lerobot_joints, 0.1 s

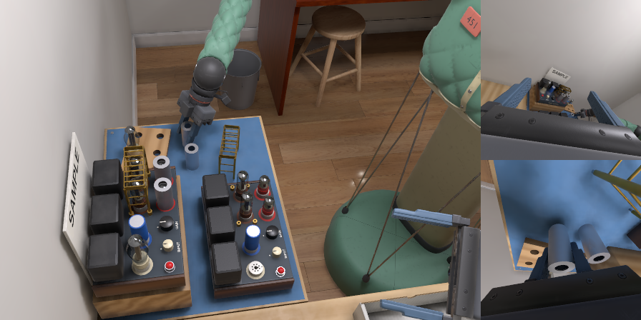R joints 57 60 -79 107 -129 59 43, 773 -336 65, 41 8 -91, -21 98 -1, 37. L joints -33 99 30 122 6 5 -68, 735 369 518, 74 -66 -12, -57 -71 40, 110. Torso joints 783. Base. Camera 1064 508 1061, -31 -54 -78, -89 45 4
{"right_j1.pos": 56.9, "right_j2.pos": 59.8, "right_j3.pos": -78.6, "right_j4.pos": 107.4, "right_j5.pos": -128.6, "right_j6.pos": 58.8, "right_j7.pos": 42.6, "right_grip.pos": 34, "left_j1.pos": -32.6, "left_j2.pos": 98.9, "left_j3.pos": 29.9, "left_j4.pos": 122.4, "left_j5.pos": 6.4, "left_j6.pos": 5.1, "left_j7.pos": -68.5, "left_grip.pos": 100, "t1.pos": 782.9, "forward.pos": 0.0, "left.pos": 0.0, "turn_left.pos": 0.0}

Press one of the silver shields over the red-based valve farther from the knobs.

{"right_j1.pos": 60.3, "right_j2.pos": 60.8, "right_j3.pos": -77.8, "right_j4.pos": 111.0, "right_j5.pos": -126.0, "right_j6.pos": 62.9, "right_j7.pos": 43.3, "right_grip.pos": 24, "left_j1.pos": -32.5, "left_j2.pos": 98.9, "left_j3.pos": 29.8, "left_j4.pos": 122.5, "left_j5.pos": 6.4, "left_j6.pos": 5.1, "left_j7.pos": -68.4, "left_grip.pos": 100, "t1.pos": 782.9, "forward.pos": 0.0, "left.pos": 0.0, "turn_left.pos": 0.0}
